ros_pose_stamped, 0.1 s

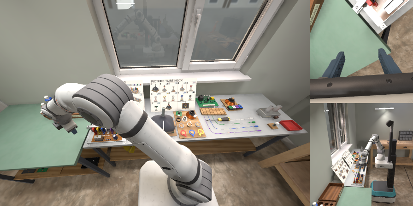R 344 623 232, 15 34 -93, -61 -71 -36, 66. Base. Camera 4 146 771, 69 -4 -72, -5 -100 0
pose: {position: {x: 0.3439, y: 0.6228, z: 0.2320}, orientation: {x: -0.924, y: 0.332, z: -0.015, w: 0.188}}
gripper: {position: 0.0664}
base: {forward: 0.0000, left: 0.0000, turn_left: 0.000}

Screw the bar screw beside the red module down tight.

pose: {position: {x: 0.3409, y: 0.6230, z: 0.2348}, orientation: {x: -0.928, y: 0.321, z: -0.015, w: 0.188}}
